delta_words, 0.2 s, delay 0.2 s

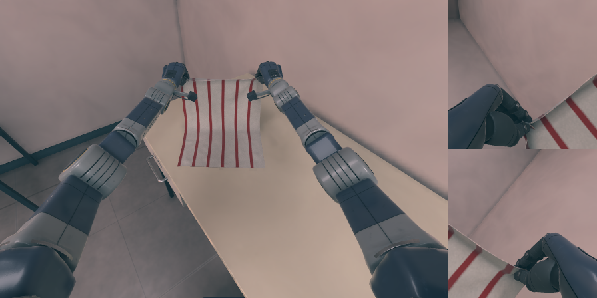R 142 427 765, -13 65 75, -11 -76 64, 0, tips 15 45 124, 22 51 126, 6 52 126, -12 47 122, -28 49 109. L -154 429 764, 13 65 75, -11 76 -64, 0, tips 14 -43 123, 23 -51 126, 3 -52 128, -13 -47 121, -28 -49 109. Base. Head 0 48. Camera 1465, 0 75 67, 100 0 0

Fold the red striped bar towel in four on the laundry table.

R down 23 near 28 tipnear 2t506539475i496475487m498486493r500500500l500501500 L left 2 down 20 near 26 tipnear 1t507463477i496526487m503516491r500500500l500499500 E500500
